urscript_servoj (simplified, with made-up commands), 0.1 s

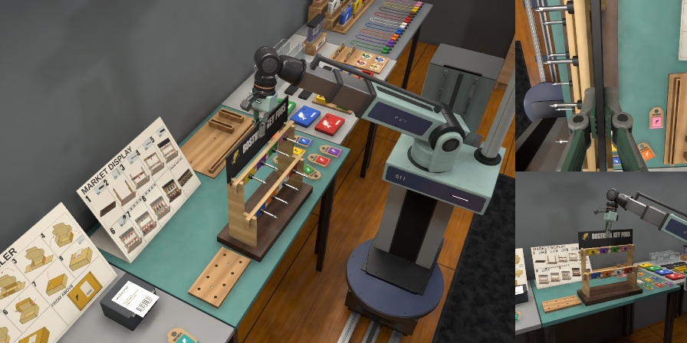R joints 56 116 91 90 10 -109 -50, 420 -479 1169, 21 0 -98, -4 -100 -1, 5. Torso joints 626. Base. Camera 1497 107 2148, -64 -35 -68, -48 87 0
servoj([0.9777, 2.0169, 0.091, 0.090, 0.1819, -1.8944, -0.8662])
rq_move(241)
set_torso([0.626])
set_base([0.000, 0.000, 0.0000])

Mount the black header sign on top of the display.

servoj([0.9776, 2.0071, 0.089, 0.088, 0.1811, -1.8842, -0.8682])
rq_move(255)
